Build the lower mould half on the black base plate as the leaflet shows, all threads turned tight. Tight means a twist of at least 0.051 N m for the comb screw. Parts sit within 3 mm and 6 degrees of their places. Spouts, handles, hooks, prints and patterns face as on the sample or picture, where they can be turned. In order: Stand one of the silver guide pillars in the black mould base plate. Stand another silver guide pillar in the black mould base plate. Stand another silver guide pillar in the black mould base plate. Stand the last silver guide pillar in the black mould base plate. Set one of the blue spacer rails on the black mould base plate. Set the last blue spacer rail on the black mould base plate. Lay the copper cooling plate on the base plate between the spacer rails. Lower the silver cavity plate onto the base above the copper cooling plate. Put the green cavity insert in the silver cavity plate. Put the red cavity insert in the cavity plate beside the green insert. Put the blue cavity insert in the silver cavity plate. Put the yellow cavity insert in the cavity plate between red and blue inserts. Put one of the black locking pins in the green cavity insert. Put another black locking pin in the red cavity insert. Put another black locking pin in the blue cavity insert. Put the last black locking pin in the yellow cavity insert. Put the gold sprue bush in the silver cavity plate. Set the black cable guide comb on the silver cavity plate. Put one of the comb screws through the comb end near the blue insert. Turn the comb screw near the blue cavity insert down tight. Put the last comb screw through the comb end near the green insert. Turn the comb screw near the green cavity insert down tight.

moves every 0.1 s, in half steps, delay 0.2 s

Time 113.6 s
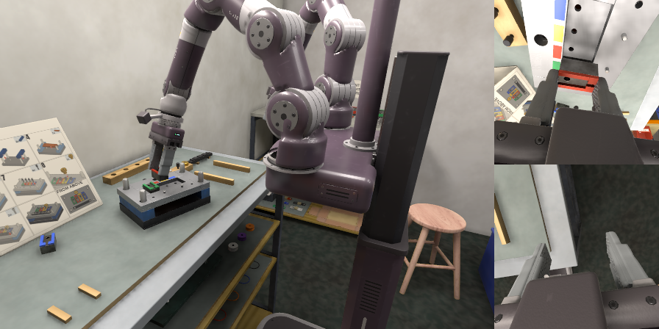C521 R524573560474596513545500589070e555466509 L436587443477594477571500429044e482477432

L500508497
L499516496
L500520497
L501522499
L501524499
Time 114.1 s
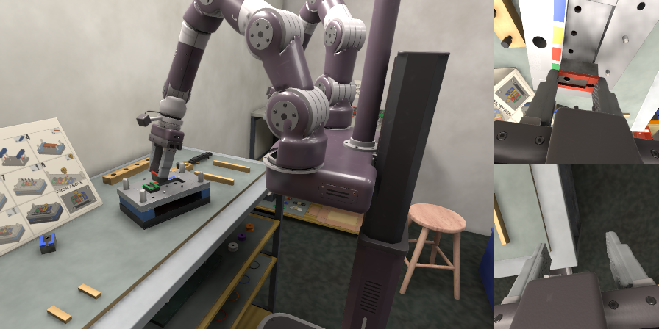C521 R524573560474596513545500589070e555466510 L435589442477594477571500429044e481478433

L500528497
L501526499
L503522497
L503518497
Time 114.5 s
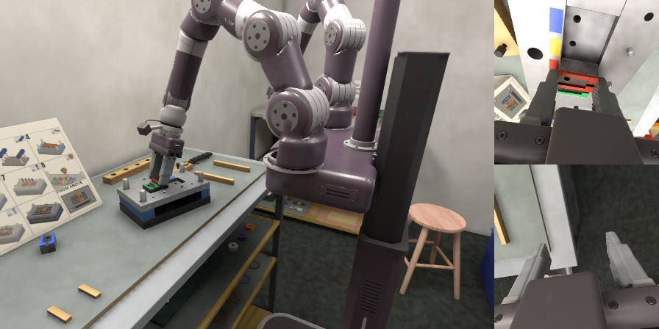C521 R524573560474596513545500589070e555466509 L435595442477594477571500429044e478482435

hold
hold
L500520497504498499500
L501524499506498497500
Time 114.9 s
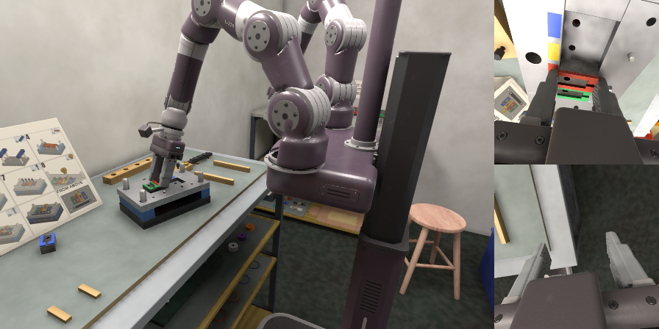C521 R524573560474596513545500589070e555466510 L435596442476594476570500429044e478483436

hold
hold
hold
L501512499
L503502497506500497510
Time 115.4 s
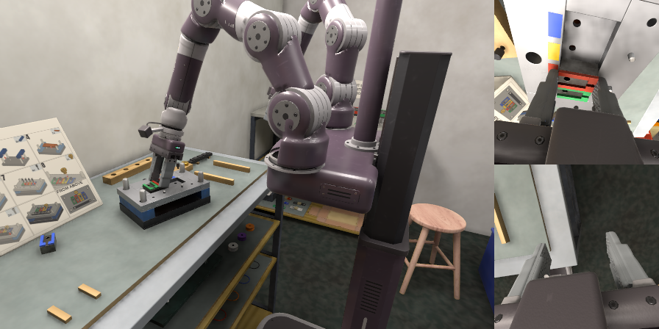C521 R524573560474596513545500589070e555466510 L435596442476594476571500430044e478483436

L501500499506500497508
hold
hold
hold
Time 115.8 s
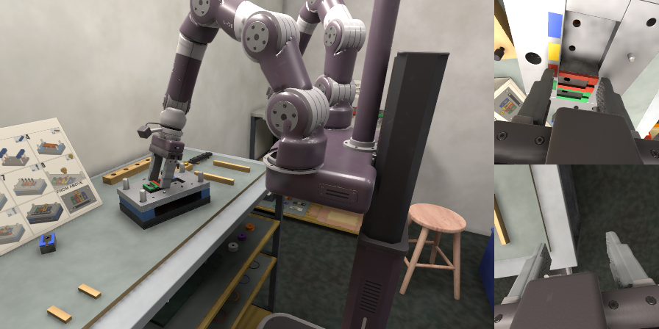C521 R524573560474596513545500589070e555466509 L435596443478595477571500430052e478483435

hold
hold
L499480496
L496464490501496499500
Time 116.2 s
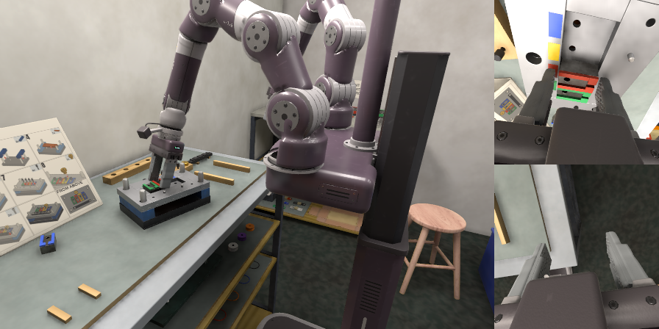C521 R524573560474596513545500589070e555466509 L435596443478595478571501430052e478482435

L480464474506482494500
L462470453510468490500
L441474435516456490500
L427478423520446489503
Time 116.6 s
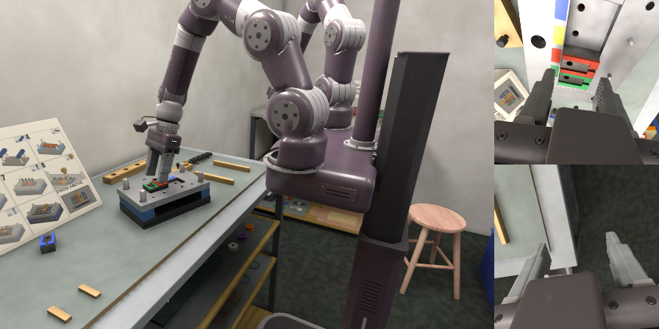C521 R524573560474596513545500589070e555466509 L433591440481596479575500434052e478479431

L423486419521442490500
L421494418523440492500
L420502419524440496500
L418510421524442499500
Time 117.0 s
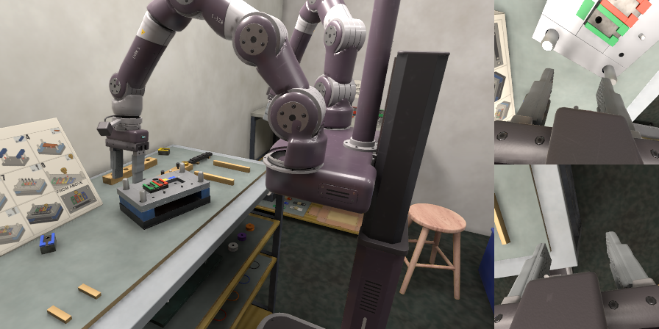C521 R524573560474596513545500589070e555466509 L418586425495599488594500467055e468480418

L420524422524444501500
L422538425521444504500
L427550432520448506500
L437556442517454509500
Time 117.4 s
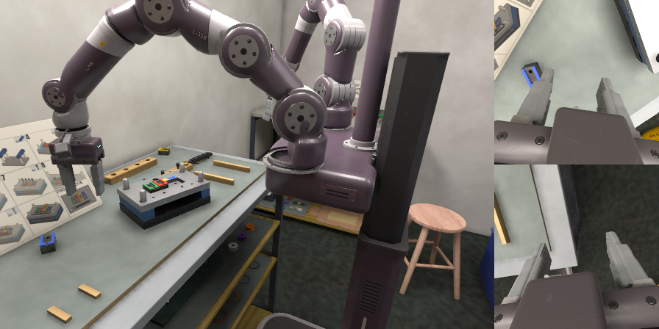C521 R524573560474596513545500589070e556466509 L400589407500600507599500511055e457491403

L455548457511466509500
L472534472506480506500
L487516487503490503500
hold
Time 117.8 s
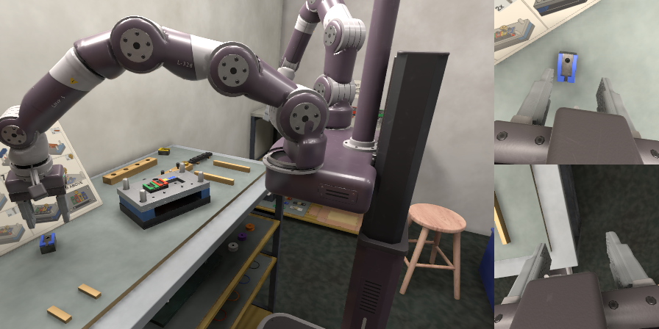C521 R523572560474596513545500589070e555466509 L387600394492598518590500543055e449505392

hold
L503500503
L501504501
L501520504
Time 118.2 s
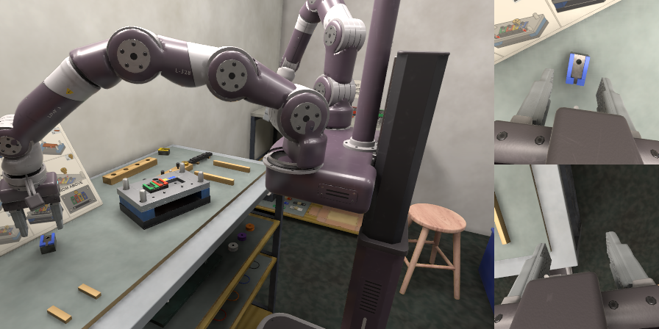C521 R524573560474596513545500589070e555466509 L385602392490598519588500547055e448508391

L500536508499500501485
L499540510
L499534507
L501518501
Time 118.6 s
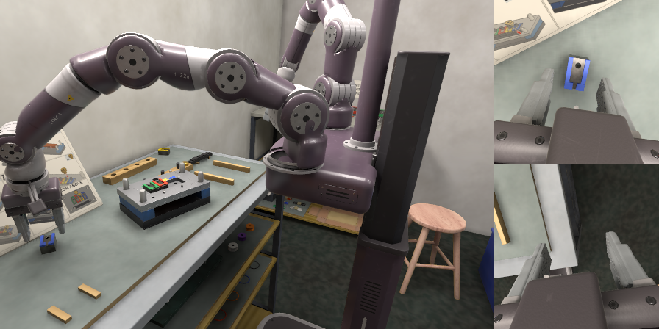C521 R524573560474596513545500589070e555466509 L385606393490598519588500547046e447512391

L503504500501500501500
hold
L501496499500500500479
hold
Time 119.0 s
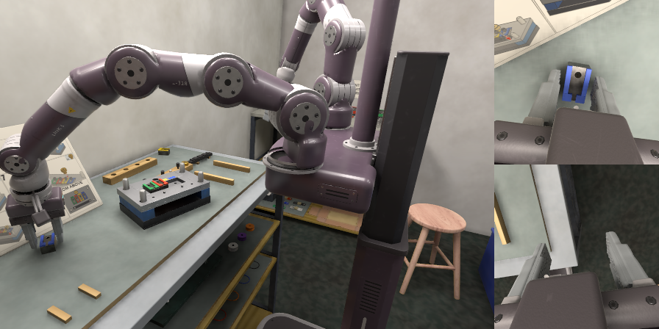C521 R523573560474596513545500589070e555466509 L384612394489598519588500547040e446515392

hold
hold
hold
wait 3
L503498503
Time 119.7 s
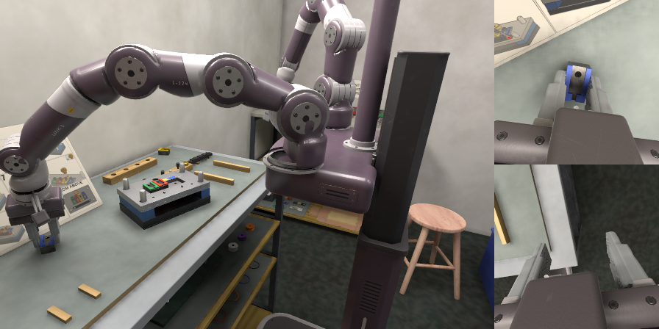C521 R524573560474596513545500589070e555466509 L384611394489598519588500547027e446515392

hold
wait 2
L503476500
L503452500
L503422500
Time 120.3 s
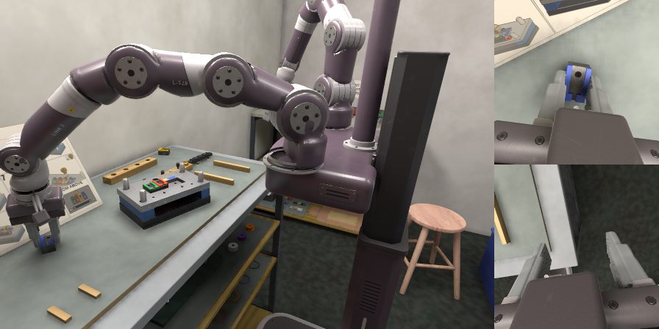C521 R524573560474596513545500589070e555466509 L384611395489598519588500547027e446515392

L507400504
L521396518500498500500
L541410538500494500500
L563438558501492499500
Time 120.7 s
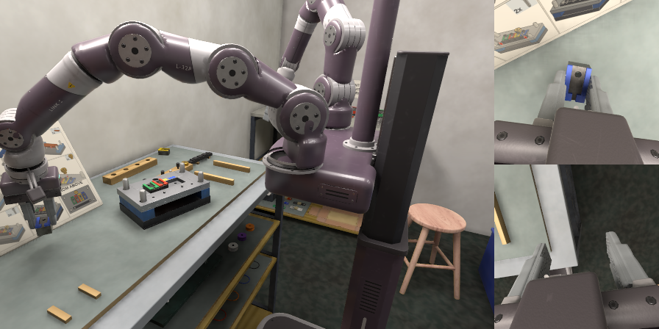C521 R523573560474596513545500589070e556466509 L384596395489598519588501547027e450504392

L579464574501490499500
L587480580501490499500
L589484581500490497500
L589486581500488497500
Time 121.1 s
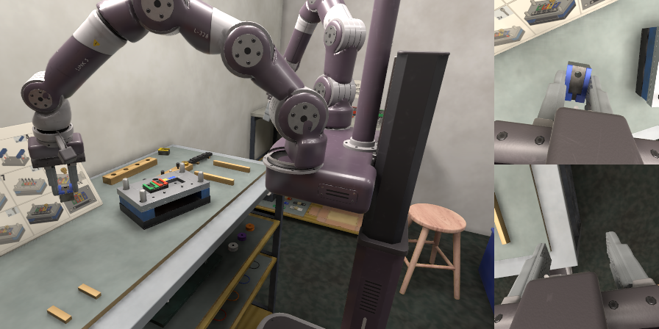C521 R524573560474596513545500589070e555466509 L396583406487597518585501553027e460486399

L589488581501488499500
L590494580501490499500
L590502580501490499500
L589512581501490499500
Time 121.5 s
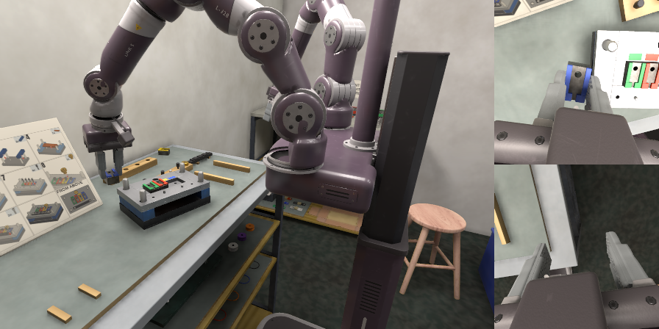C521 R524573560474596513545500589070e555466509 L415580424486598517580501560027e472475409

L586522578501490499500
L582532574501490499500
L575536567501490499500
L558528550501492499500
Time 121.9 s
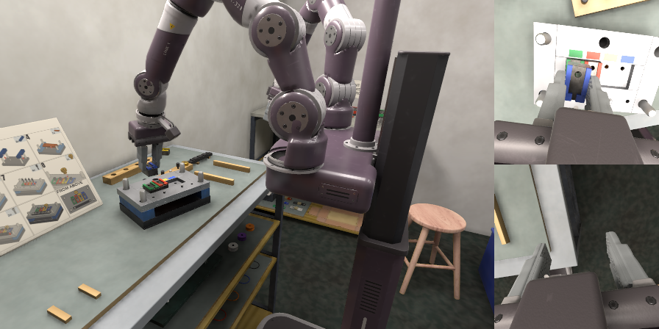C521 R524573560474596513545500589070e555466509 L433583442484598516575501566027e481471418

L539518531
L521510516501498499500
hold
hold
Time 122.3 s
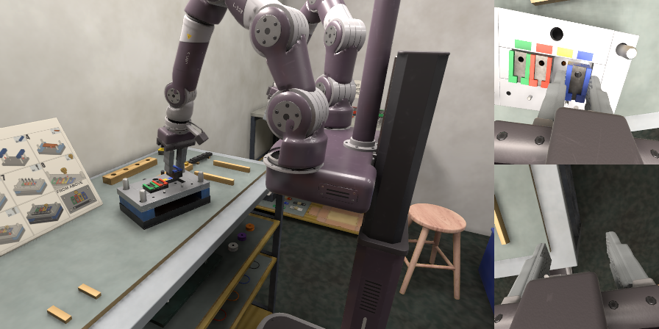C521 R524573560474596513545500589070e555466509 L445590453484598515571501571027e483473427

hold
hold
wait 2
L501498496
hold
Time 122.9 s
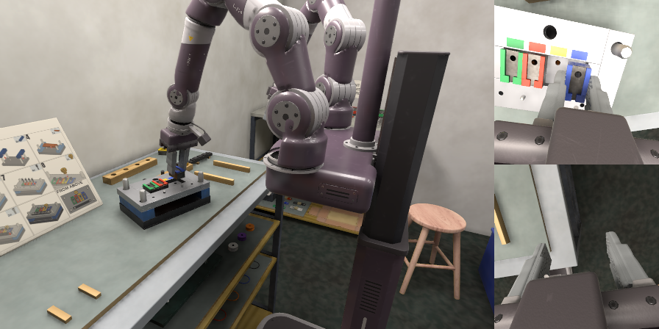C521 R524573560474596513545500589070e555466510 L446590454484598515570500571027e483473427

hold
hold
L501508499
L503518500
L503524500
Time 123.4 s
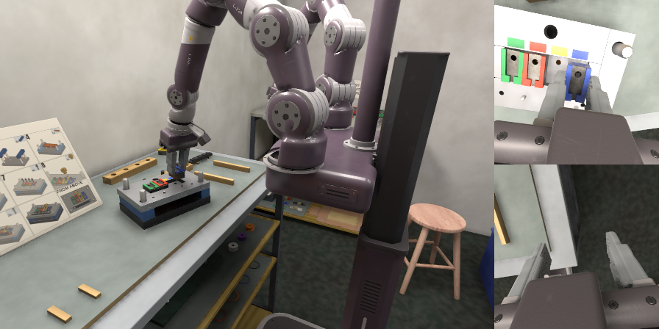C521 R524573560474596513545500589070e555466510 L446590454484598515571500571027e483473427

L501524499
L503522497
L503524497
L501522499
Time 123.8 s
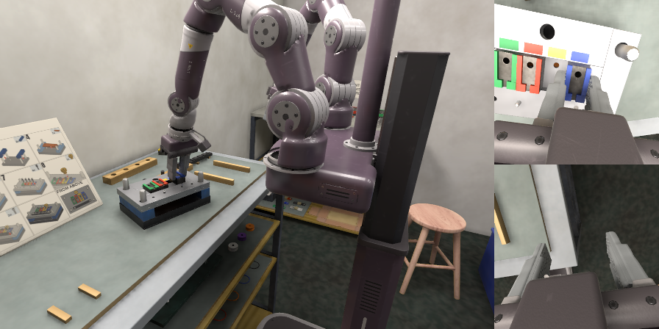C521 R524573560474596513545500589070e555466510 L446595454484598515570500571027e481477429

hold
hold
L501506499
Re500502500 L501502499499500499510e491496506
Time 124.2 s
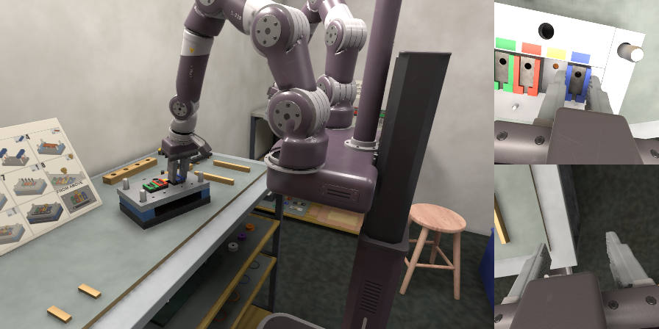C521 R524573560474596513545500589070e555466510 L446597454483597516571501571027e481479429

L501500499499500499509
hold
hold
hold
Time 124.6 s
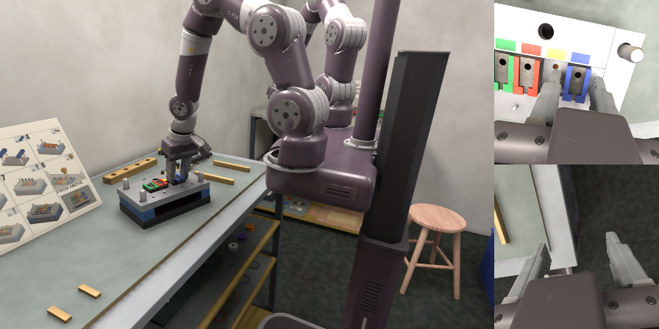C521 R524573560474596513545500589070e555466509 L446597454484598515571501571036e480478430

hold
hold
L500486497
L501470499
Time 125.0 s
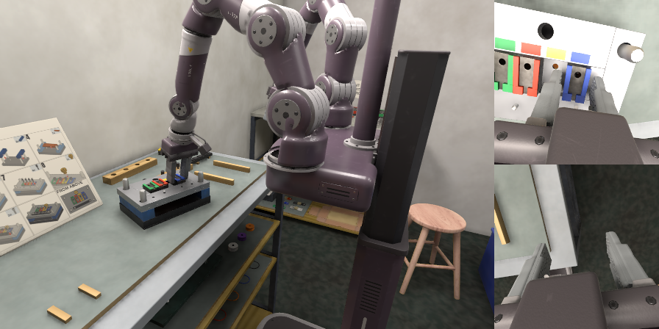C521 R524573560474596513545500589070e555466509 L446597454484598515571501571036e480478430

L501456499
L501450499
L501456499
L501470499
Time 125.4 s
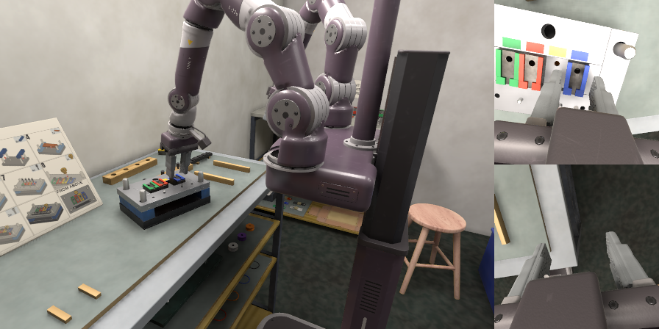C521 R524573560474596513545500589070e555466509 L446591454484598515571501571036e482473429

L500484497
L500494497
L501498499
hold
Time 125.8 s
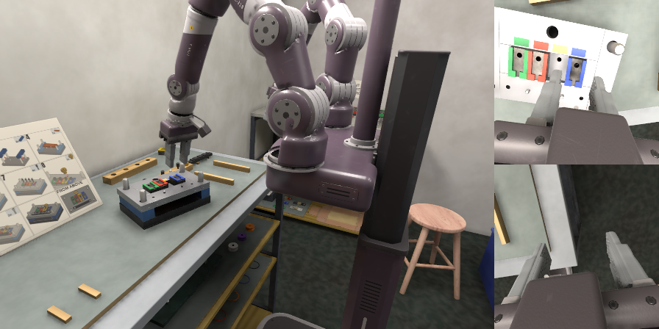C521 R524573560474596513545500589070e555466509 L446585454484598515571501571036e486469426

B500500501
B497500509
B492499523
B486498539
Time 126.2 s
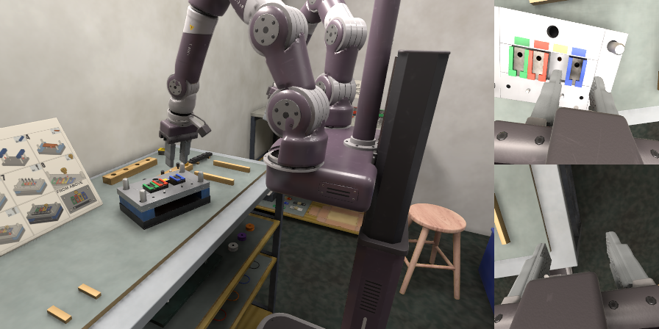C521 R523573560474596513545500589070e555466509 L446585454484598515570501571036e486469426

B482497552
B479497561
B477496566
B477496567
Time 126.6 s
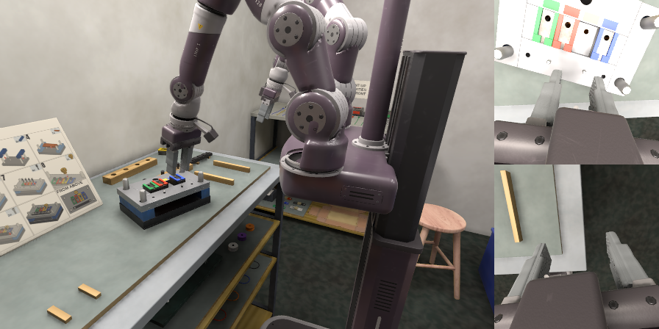C521 R514573552472596510533500594070e553466507 L452585437482598513560501580036e493469417

B478496563
B481497555
B485498544
B490499529
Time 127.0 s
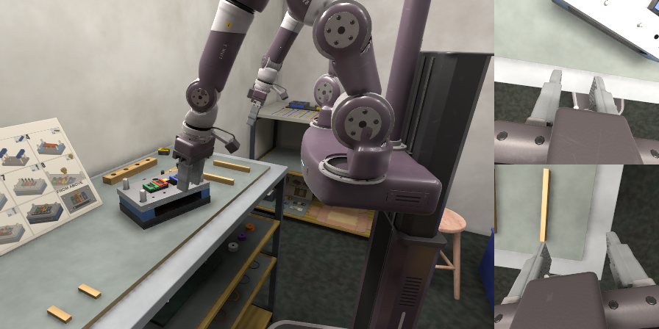C521 R502573539471596504514500599070e549466502 L463585414480598509544501590036e508469402

B496499513
B499499507
B499499514
B499498526
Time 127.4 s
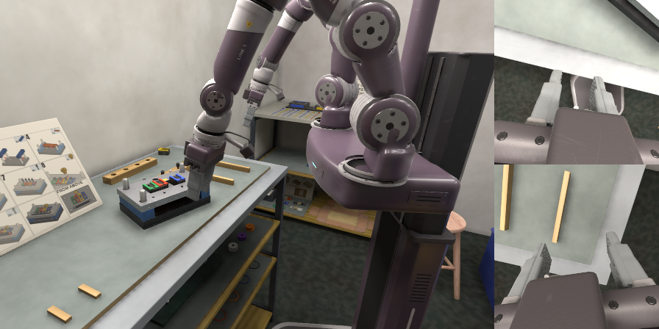C521 R498572534471596502506500600070e547466500 L469584406479598508537501593036e516469396

B498497537
B496496547
B496496556
B496495564
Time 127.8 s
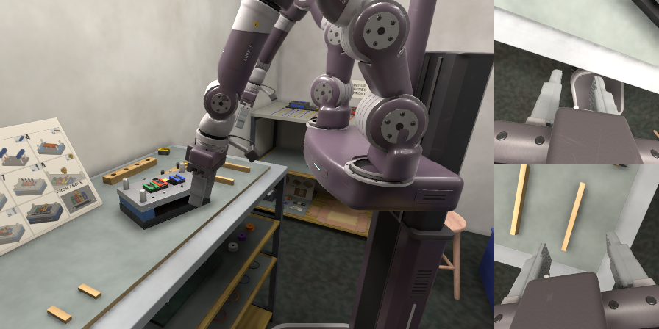C521 R490573527471596499497500600070e543466498 L472585397479598505528501596036e519469392

B495494570
B495493574
B495493576
B495494577
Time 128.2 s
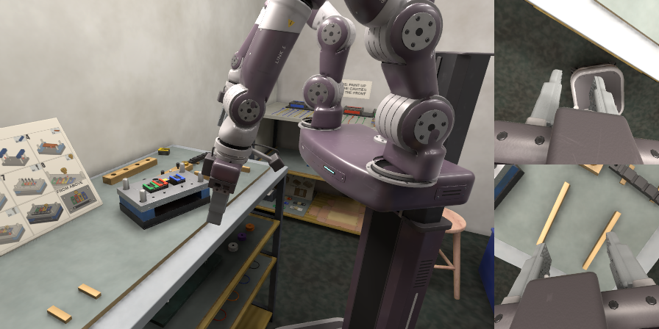C521 R475573510472596493477500597070e533466493 L484585379478598501508501600036e530469384

B495494576
B495494573
B495494568
B496495562
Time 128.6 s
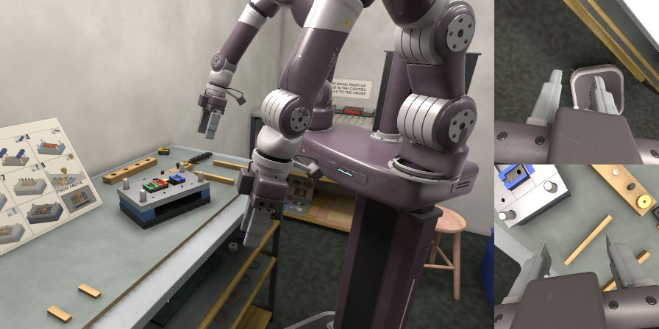C521 R462573487474596487455500589070e523466484 L501585362479598496485501599036e545469378

B496495555
B497496547
B497497537
B498498525
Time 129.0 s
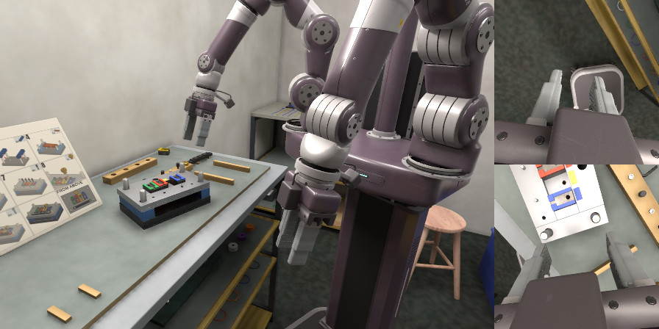C521 R456573468477596482440500580070e516466475 L518585352480598492467501594036e559469375

B499499514
B500499508
B500495514
B499488528
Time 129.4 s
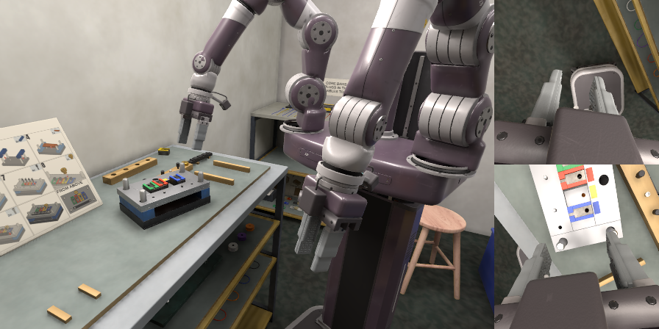C521 R455573460478596481434500575070e514466471 L524585349480598491461501592036e565469375

B499482544
B499478557
B499476564
B499475567
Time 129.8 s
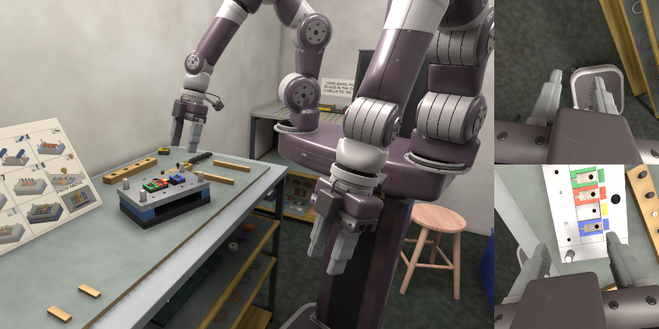C521 R451572451480596479427500568070e509466469 L531585348481598489452500588036e568469377

B499475566
B499477559
B500482549
B500487535
